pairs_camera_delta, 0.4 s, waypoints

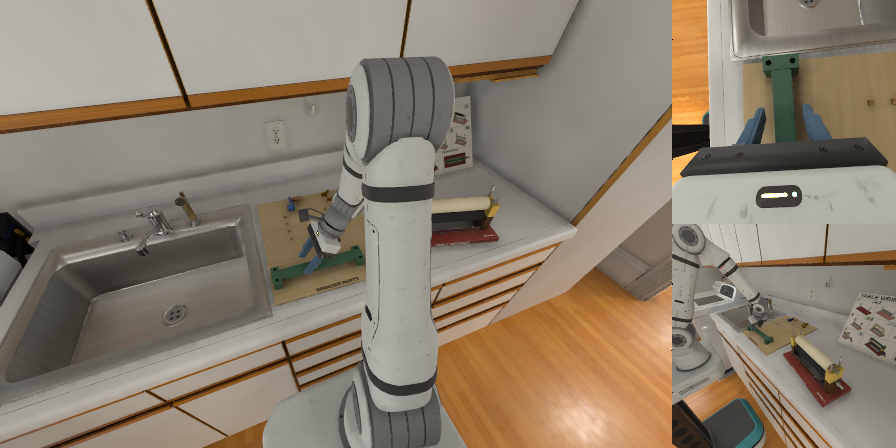R -85 107 742, -53 73 44, -33 -65 68, 51. Base. Camera 649, 0 -72 -69

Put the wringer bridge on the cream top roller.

position x=+0 y=+18 z=+17 rotation rx=+0.1 ry=+0.3 rz=+0.3 grip=-43
